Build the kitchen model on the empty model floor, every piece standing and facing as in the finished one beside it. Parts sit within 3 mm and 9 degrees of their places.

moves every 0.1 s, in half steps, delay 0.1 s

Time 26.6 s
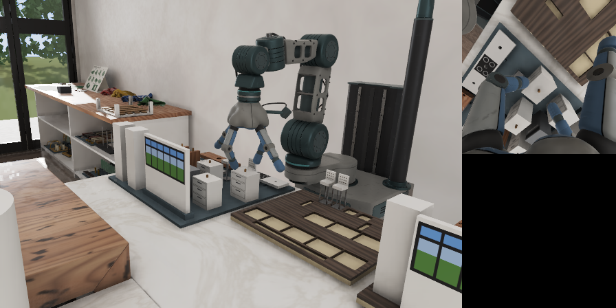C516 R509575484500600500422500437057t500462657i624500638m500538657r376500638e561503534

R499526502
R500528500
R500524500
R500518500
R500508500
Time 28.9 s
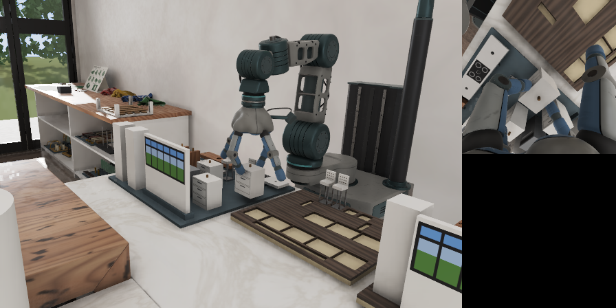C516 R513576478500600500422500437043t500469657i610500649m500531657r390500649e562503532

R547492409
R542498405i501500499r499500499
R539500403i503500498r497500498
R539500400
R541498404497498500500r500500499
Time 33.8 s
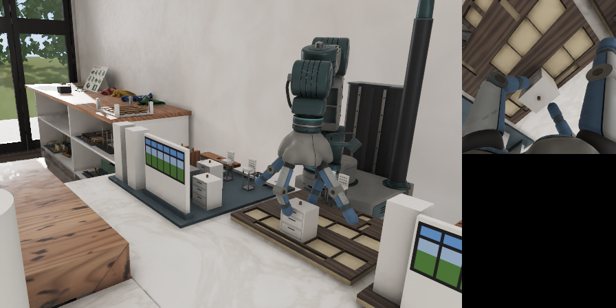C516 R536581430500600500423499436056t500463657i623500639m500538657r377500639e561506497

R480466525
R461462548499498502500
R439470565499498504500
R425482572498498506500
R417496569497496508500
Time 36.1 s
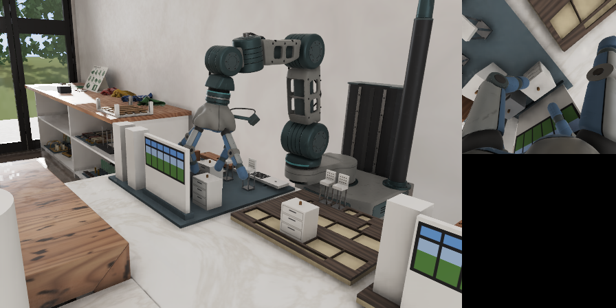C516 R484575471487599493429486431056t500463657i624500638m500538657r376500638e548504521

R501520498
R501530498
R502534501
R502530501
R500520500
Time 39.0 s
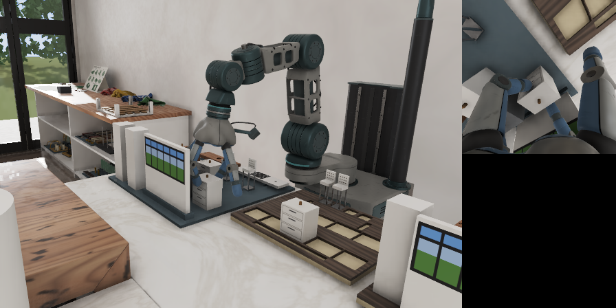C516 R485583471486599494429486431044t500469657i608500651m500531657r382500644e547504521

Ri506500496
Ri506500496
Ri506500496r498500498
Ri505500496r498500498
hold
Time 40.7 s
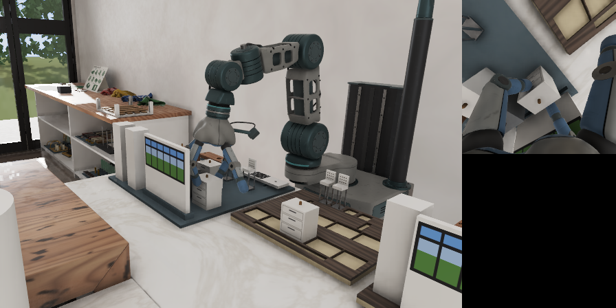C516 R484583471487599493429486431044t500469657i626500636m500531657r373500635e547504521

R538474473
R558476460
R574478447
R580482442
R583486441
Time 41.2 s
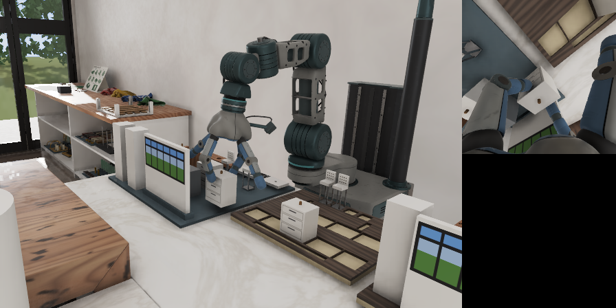C516 R496577463487599493429486431044t500469657i626500636m500531657r373500635e553503519

R585490442
R582496446
R577502449
R564508457
R553510466
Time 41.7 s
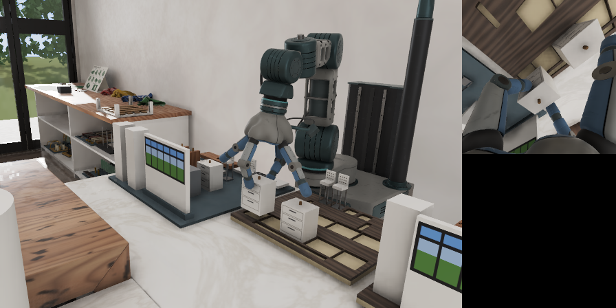C516 R518576448486599493429486431044t500469657i626500636m500531657r373500635e562503514

R535514478
R518516488
R505510496
hold
hold
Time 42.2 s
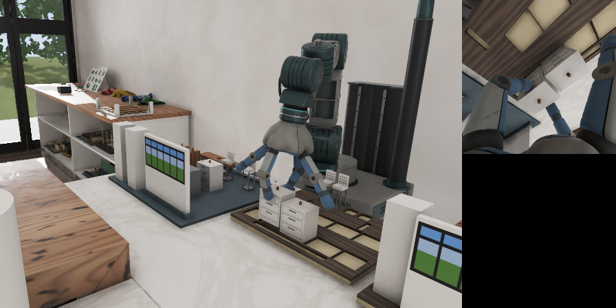C516 R526579442486599494429486431044t500469657i626500636m500531657r373500635e564503511

R500500500
R500500500
hold
R499500502
R499504502500502500500
R499508502
R502510501
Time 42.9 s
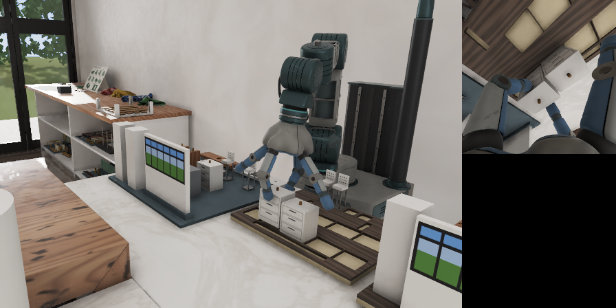C516 R526579442487599493429486431044t500469657i626500636m500531657r373500635e564503511

R500508500
R500506500
R500504500
R500502500
hold
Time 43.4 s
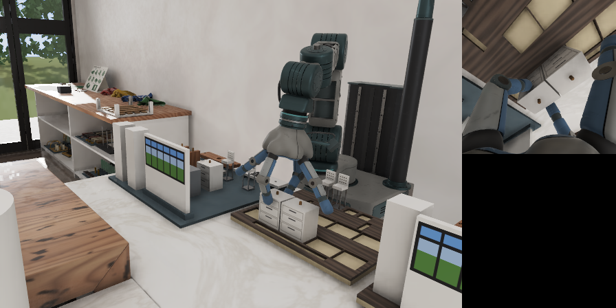C516 R526582442487599494428486432044t500469657i626500636m500531657r373500635e564503511

hold
R499500502t500507498m500489496r499500498
Rt500502499m500496499r500500499
Rt500499500m500501500r500500501
Rt500497500m500503500
Rt500496500m500504500
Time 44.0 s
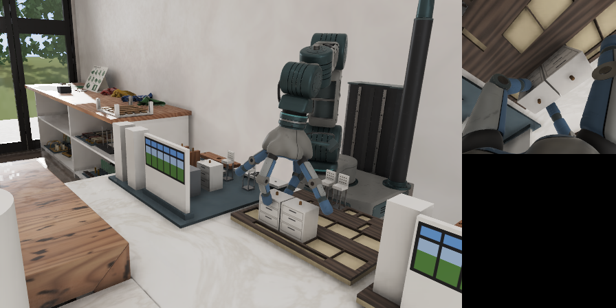C516 R526582443487599493428486432047t500468657i626500636m500533657r373500635e564503511

hold
Rm500503500
Rt500498500i499500501r501500501
R500498500r502500502
R500490500i499500502m500501500
R502480501
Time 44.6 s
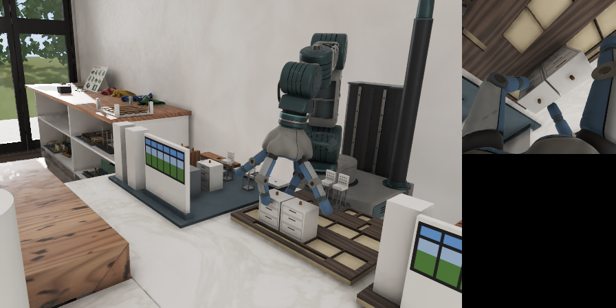C516 R526582443487599493428486432055t500463657i625500637m500537657r374500636e564503511

R502470501r501500501
R500466500r501500501
R500472497
R500480500
hold
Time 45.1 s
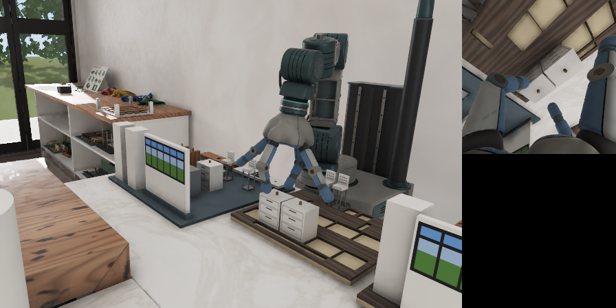C516 R526574442487599493428486432056t500463657i625500638m500538657r376500638e565503512

hold
hold
R490492510500496500500t500505500m500494500
R478486524503490500500t500511500m500488500
R459488544503480500500t500511500m500488500
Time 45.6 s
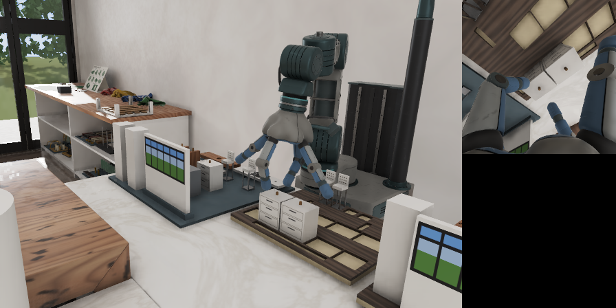C516 R525573443487599493429486431054t500464657i625500638m500537657r376500638e565503512

R447496558506472499500t500511500m500488500
R441500566506466499500t500501500m500497499
R444504566506464499500t500504498i498500502m500492497r502500502
R447504561506464499500t500501500i499500500m500498499r501500500
R450504557506464499500t500505499i498500501m500493498r501500501
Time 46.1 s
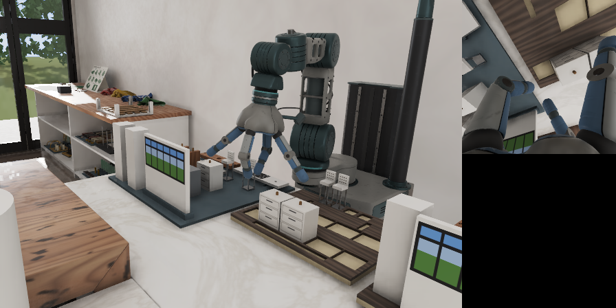C516 R511572460489599494452490413027t500476656i624500638m500522656r377500639e560503521

R450504553506464499500t500507498i495500504m500490496r505500504
R451502551506464499500t500502501i501500499m500499502r499500499
R454496551506464499500t500499501i501500499m500501501r499500499
R458490553506464499500t500502499i498500502m500497499r502500502
R461490556506464499500t500500501i502500499m500501500r498500499
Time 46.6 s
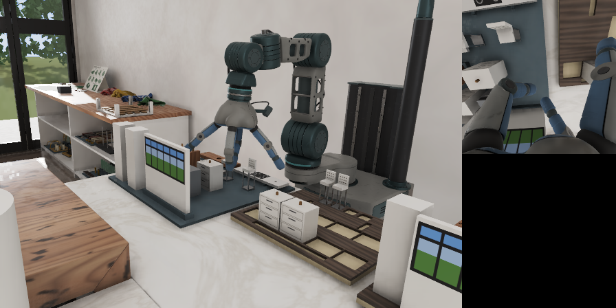C516 R498572474492600496484495401019t500480657i622500639m500518656r377500639e555503527

R464492555504464498500t500503499i499500501m500495498r502500502
R464494555504464498500t500506498i494500505m500492497r504500503
R462494557504462498500t500499500i501500499m500502501r498500498
R463494560504462498500t500497502i503500497m500507503
R462494561504464498500
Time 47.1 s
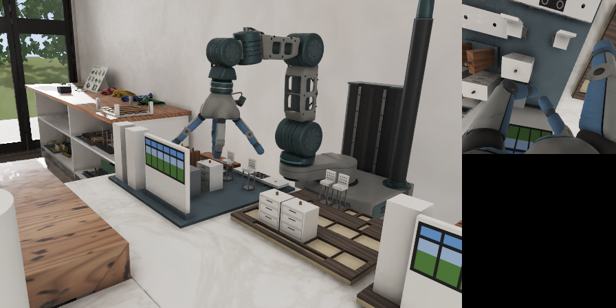C516 R488570489495600497518498402011t500483655i620500641m500513654r379500641e550503533

R461494563504464498500
R461494566504464498500
R458494570504464498500m500501501
R456496572502464497500
R458500566502470497500
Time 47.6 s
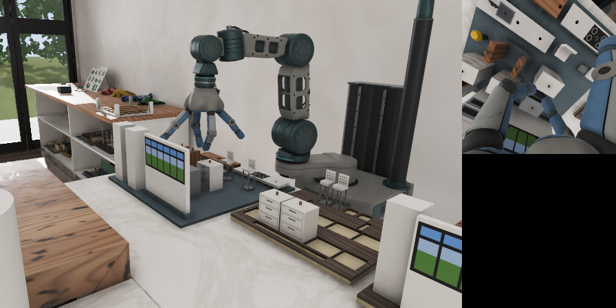C516 R478569506498600499550500413021t500480657i624500638m500520657r376500638e544503539

R464504558503476500500
R474506540502484501500
R486508524500490500500
R492508511
R498504503
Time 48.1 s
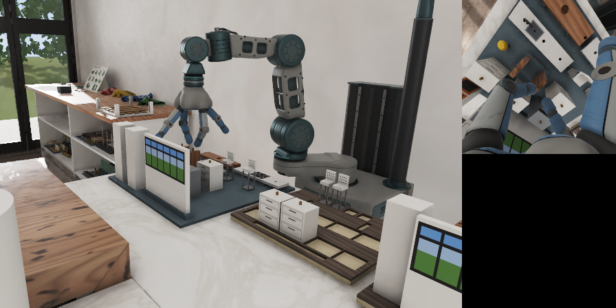C516 R471570518500600500564500423021t500480657i624500638m500520658r376500638e539504543

hold
hold
R500510500
R500522500
R502532501
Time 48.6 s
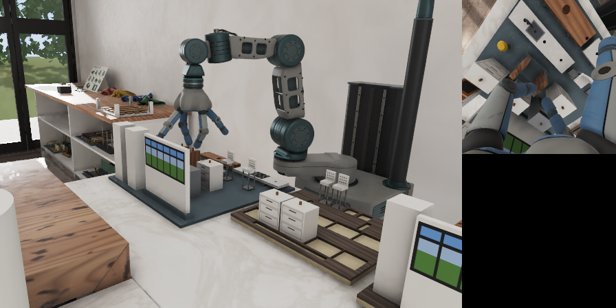C516 R470571518500600500564500423021t500480657i624500638m500520658r376500638e538504544

R502536501
R500530500
R500522500
hold
R500502500
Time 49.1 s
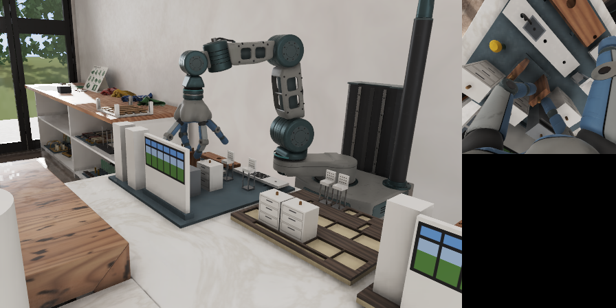C516 R471579518500600500564500423021t500480657i624500638m500520658r376500638e538504544

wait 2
Rt500505500m500495500
hold
Rt500505500m500494500
Rt500505500m500494500
Rt500505500m500494500
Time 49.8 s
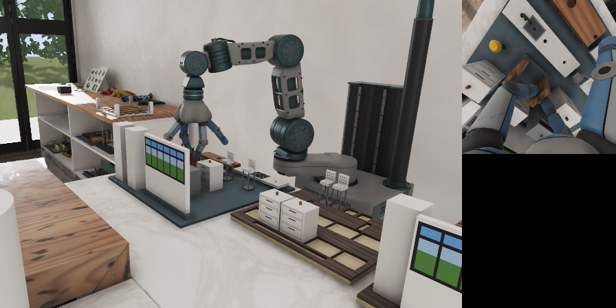C516 R471579518500600500564500423012t500485658i624500638m500516658r376500638e538504544

Rt500501499m500497499
Rt500502498i498500502m500496497r503500503
Rr505500504
R500494500i497500503r505500505
R500482500t500502499i496500504m500497498
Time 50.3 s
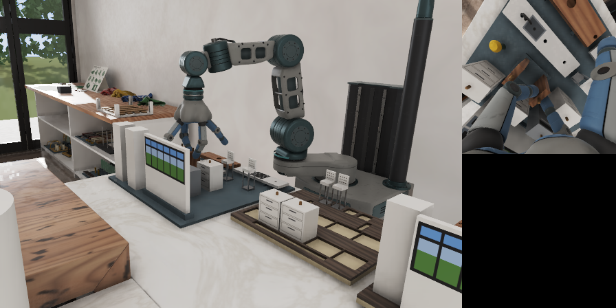C516 R471579518500600500564500423009t500486657i623500639m500514658r378500640e538504544

R501466498i495500504r504500503
R505448496i495500504r501500501
R516430492i498500502
R530416482i498500501r501500501
R549422469r500500499
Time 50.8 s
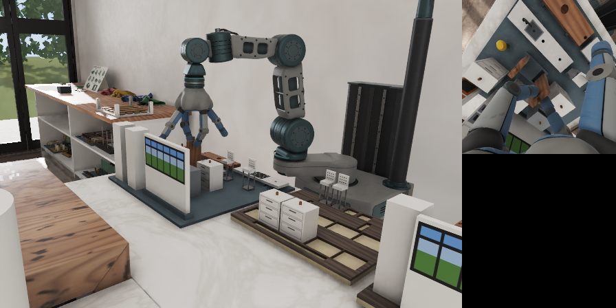C516 R471570518500600500564500423009t500486657i617500644m500514657r382500644e540503544

R568442455r499500499
R581466447
R589486443r502500501
R591500440501500498500
R591508437e550504491
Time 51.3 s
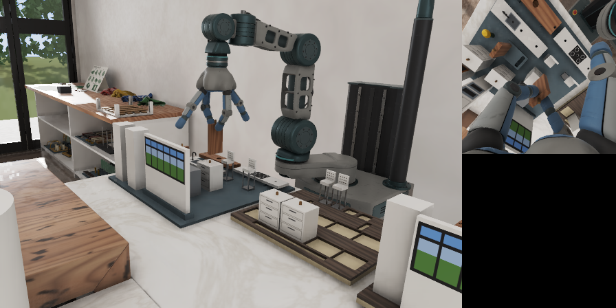C516 R490555506499600500564500423009t500486657i615500645m500514657r382500643e551503543

R588516435
R584526432e540504484
R582532436e550506474
R585534442e552506478
R591534447e545508492
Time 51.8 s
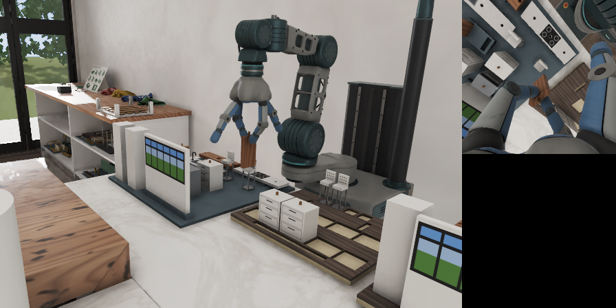C516 R513560489500600500564500423009t500486657i616500645m500514657r385500645e564504539

R593532455e537508504
R593530458e531508505
R592528460e527508504
R583528466e522506501
R568526472
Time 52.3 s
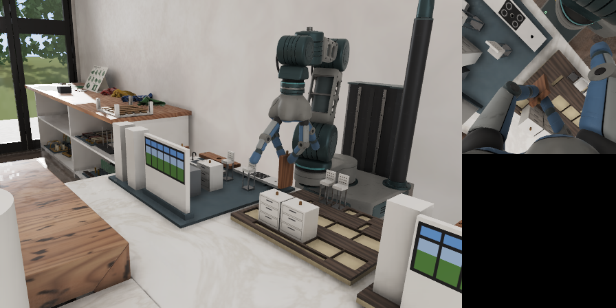C516 R537569476499600500564501423009t500486657i616500645m500514657r385500645e574506539

R548524480
R530522489
R513516495
R506508499
hold
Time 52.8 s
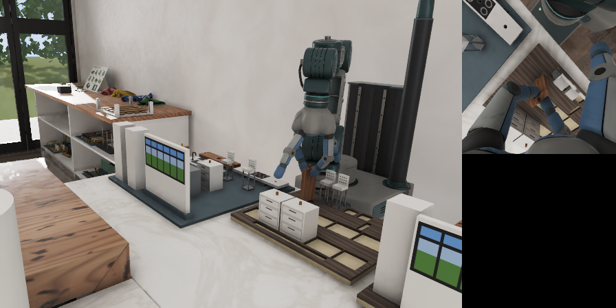C516 R549575472499600500564501423009t500486657i616500645m500514657r385500645e576507539

hold
hold
R497500500
R496502502
R498506503
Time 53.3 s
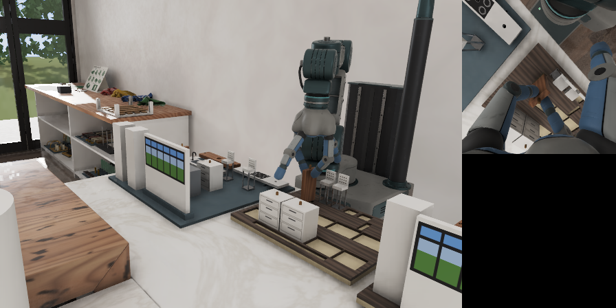C516 R549575472500600500564500423009t500486657i616500645m500514657r385500645e576507539

R499508502
R500508500
R500510500
R500508500
R500506500
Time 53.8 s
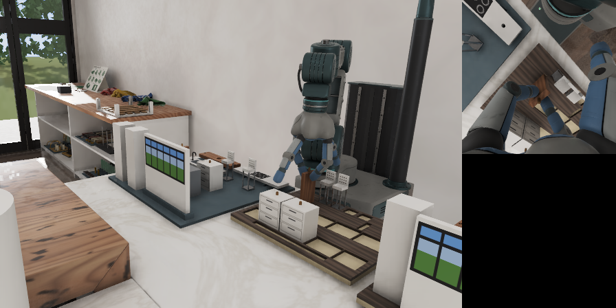C516 R549578472500600500564500423009t500486657i616500645m500514657r385500645e576507539

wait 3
Rt500501500m500498500
Rt500501500m500499500
Rt500498500m500502500
Rt500495500m500504500
Rm500505500
Rt500496500i502500499m500504500r498500499
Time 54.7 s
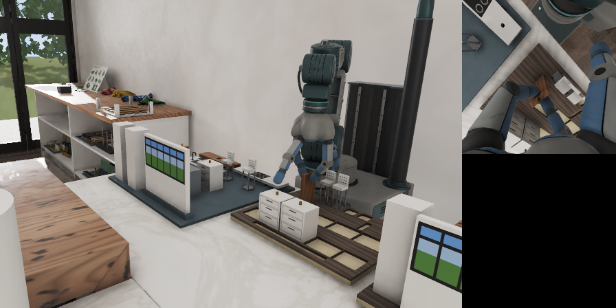C516 R549578472500600500564500423013t500484657i616500645m500516658r385500645e576507539

Ri505500496r495500496
Ri506500495r494500495
Rt500499500i506500495r494500495
hold
Ri503500498
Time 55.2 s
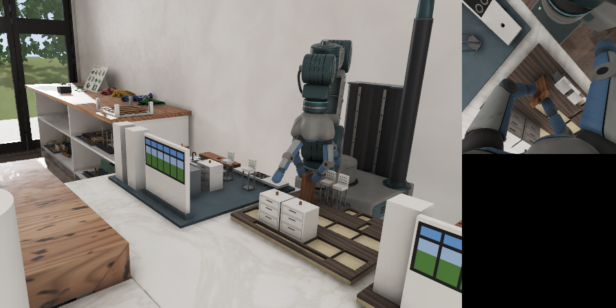C516 R549578472500600500564500423021t500480657i621500640m500520658r379500640e576507539

Rr499500499
hold
R496492499502502501500t500489500m500511500
R487478501502506501500t500484500m500516500r499500500
R470464501500514500500
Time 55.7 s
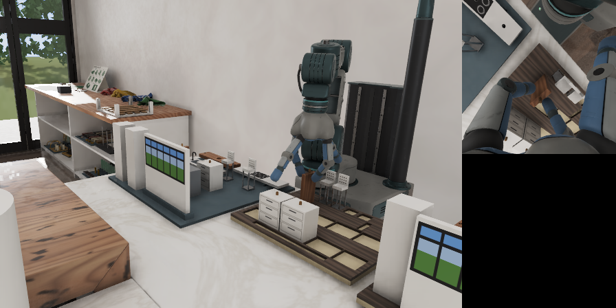C516 R549578472500600501563501423025t500478658i624500638m500522658r377500638e576506538

R449452503500524500500
R439450503500532500500
R439456503500536500500t500499500
R442466506499538502500
R443478508499538502500
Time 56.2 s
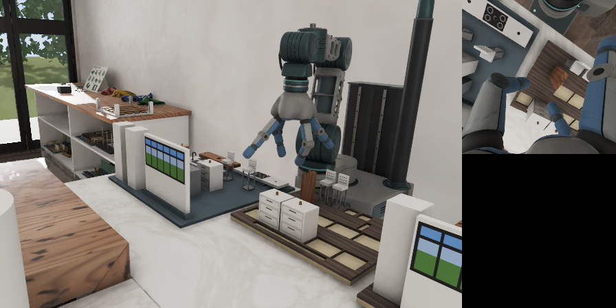C516 R535565473500600501541501409053t500464658i624500638m500536658r376500638e574505534

R446488511500538500500
R449496513500538500500
R452502515500538500500
R454508517500538500500
R456514518500538500500
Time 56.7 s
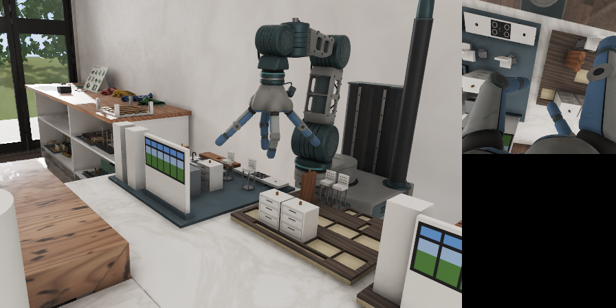C516 R521563476500600501507501400053t500464658i624500638m500536658r376500638e570503530

R456516518499538502500
R458518522499536502500
R458520522499536502500
R458522522500538500500
R459524523500538500500
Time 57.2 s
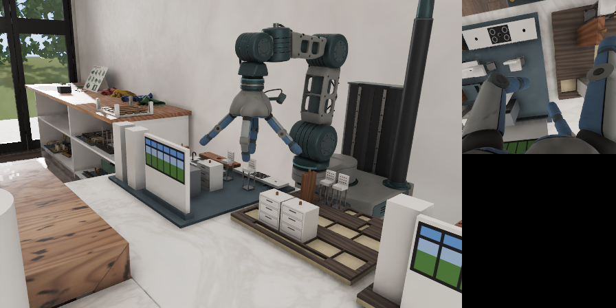C516 R510568482500600500473500404053t500464658i624500638m500536658r376500638e566503527

R458522524500538500500
R459522527500536500500
R458518529500536500500
R456516530499538502500
R454510534499538502500
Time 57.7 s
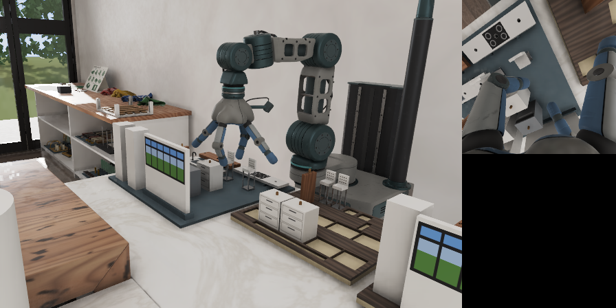C516 R498573489500600500441500419053t500464658i624500638m500536658r376500638e561503525

R455506537500538500500
R454498541502536501500
R456492545502534501500
R465492539500526500500
R476504527500516500500
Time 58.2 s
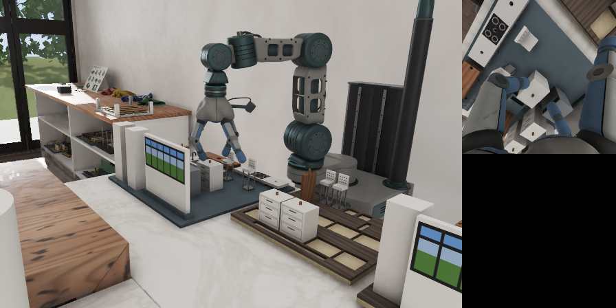C516 R487573499500600500418500443053t500464658i624500638m500536658r376500638e554503525

R487510515500508500500
hold
hold
hold
hold
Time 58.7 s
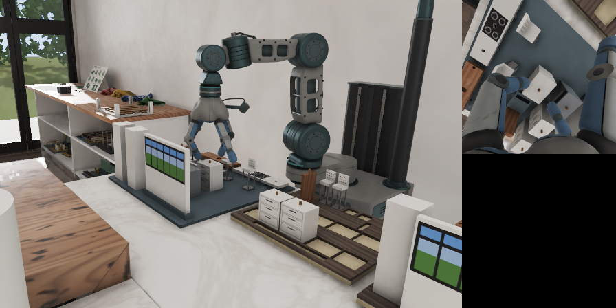C516 R484575502501600500415500447053t500464658i624500638m500536658r376500638e552503526

R501508498500500503500
R501518498
R501524498
R500528500
R499524502
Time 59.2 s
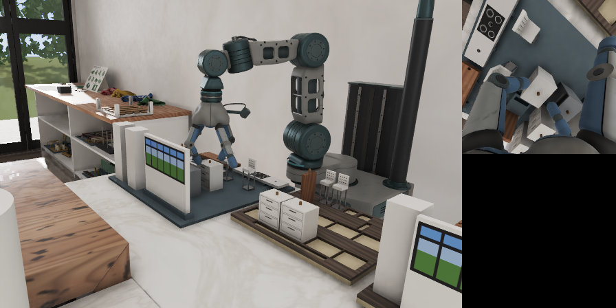C516 R484579502499600500415500447053t500464658i624500638m500536658r376500638e552503525

R500518500
R500508500
hold
hold
Rt500505500m500494500
hold
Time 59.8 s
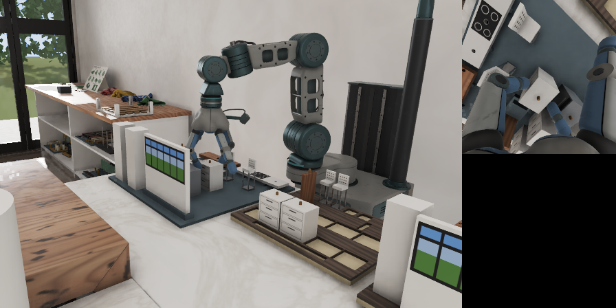C516 R484582502499600500415500447053t500464658i624500638m500536658r376500638e552503525

Rt500505500m500494500
Rt500501500m500498500
Rt500505498i499500501m500493497r501500501
Rt500508497i496500504m500487495r504500504
Rt500511496i493500506m500483493r507500506
R500500500i493500506r507500506
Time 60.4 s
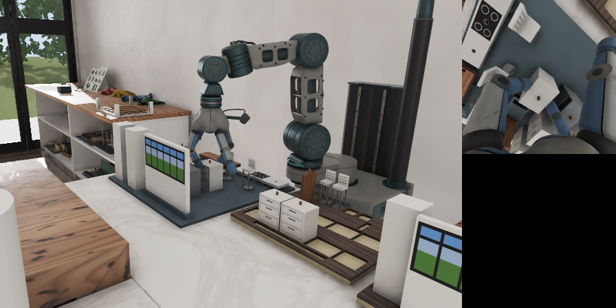C516 R484582502499600500415500447044t500468657i622500640m500531658r378500640e552503525

Rt500511496i493500506r507500506
Ri493500505r507500505
Ri493500505r507500505
Rt500509497i502500498r498500498
Ri502500498r498500498
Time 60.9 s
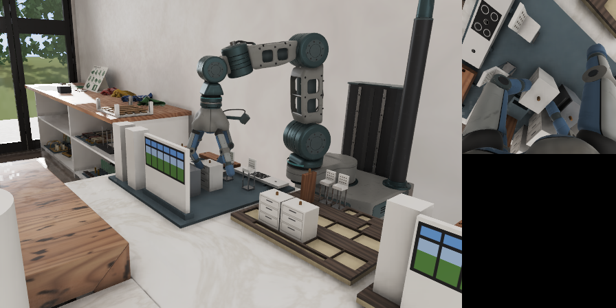C516 R484582502499600500415500447043t500469657i612500648m500531658r388500648e552503525

Ri503500498r497500498
Ri504500497r496500497
Ri504500497r496500496
Ri502500498r498500498
Ri502500498r497500497
hold
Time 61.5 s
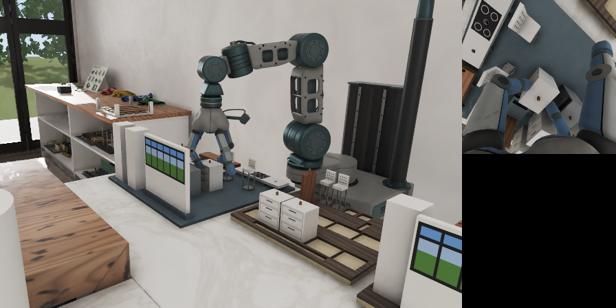C516 R484582502499600500415500447043t500468657i617500644m500531658r383500644e552503525

hold
hold
Ri505500496r494500495
hold
Rr495500495
Ri502500498r497500497
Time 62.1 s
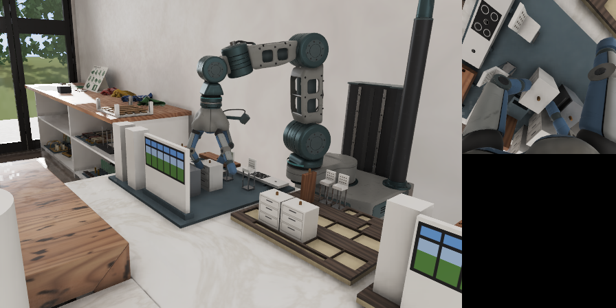C516 R484582502499600500415500447043t500468657i623500639m500531658r376500638e552503525

Ri502500498
hold
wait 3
R506486495
R518474485
R540468467
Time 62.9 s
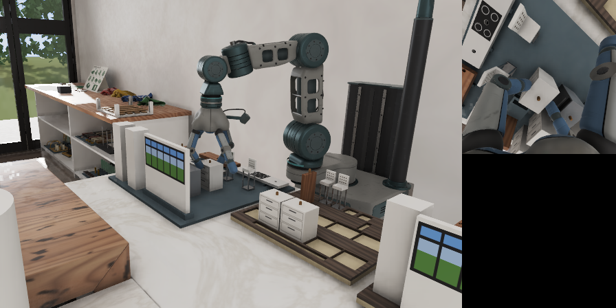C516 R485581501499600500415500447043t500468657i625500637m500531658r374500635e552503525

R559468451
R573470439498500499500
R580472432
R583474431
R583474431
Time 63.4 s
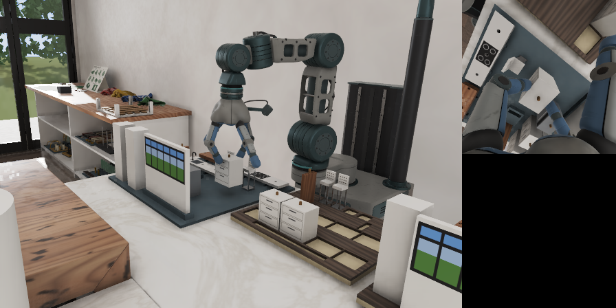C516 R500573488499600500415499447043t500468657i625500637m500531658r374500635e563503524

R583474431
R580474432
R581476430
R583476431
R581474430
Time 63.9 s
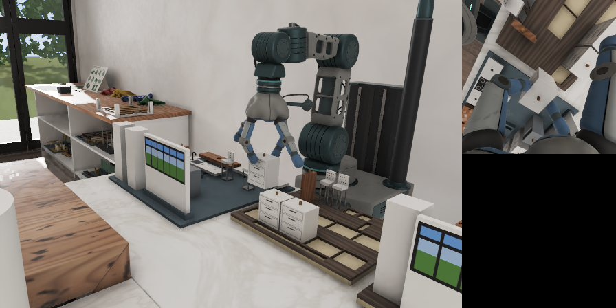C516 R522566470499600500415499447043t500468657i625500637m500531658r374500635e573503521

R577474429
R566474420
R553476410
R538476402
R524476397
